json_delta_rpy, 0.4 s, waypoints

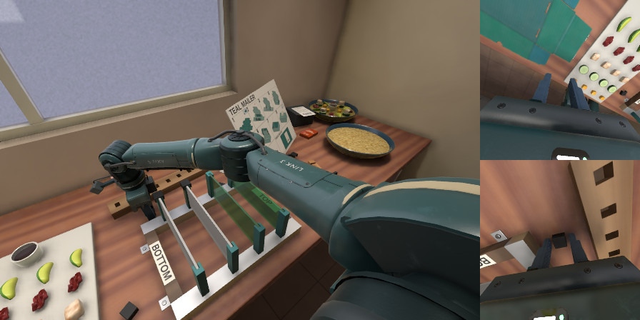R 574 -70 16, -1 -8 -100, 99 -14 0, 35. L 342 417 217, 0 0 -100, 30 -95 0, 35. Base. Camera 99 -52 494, 65 -48 -59, -60 -80 0

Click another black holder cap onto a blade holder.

{"right": {"position": {"x": -0.2, "y": 0.0, "z": 0.2}, "grip": 0.00}, "left": {"position": {"x": -0.2, "y": -0.3, "z": -0.2}, "rotation": {"roll": 0.0, "pitch": -0.3, "yaw": -0.7}}, "base": {"forward": 0.2, "left": 0.1, "turn_left": 0.0}}
